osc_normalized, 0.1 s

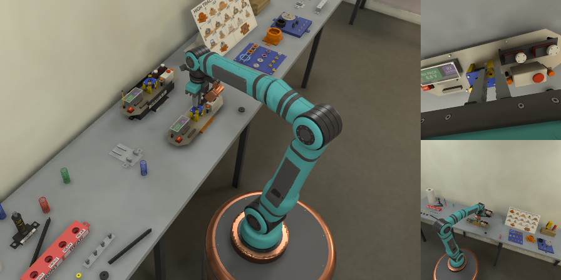R 418 -275 944, 0 0 -100, -36 -93 0, 14. Camera 201 1031 2125, 8 -68 -73, -98 -17 6

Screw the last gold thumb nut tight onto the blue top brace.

[0.000, 0.000, 0.000, -0.002, 0.000, 0.332, 0.56]
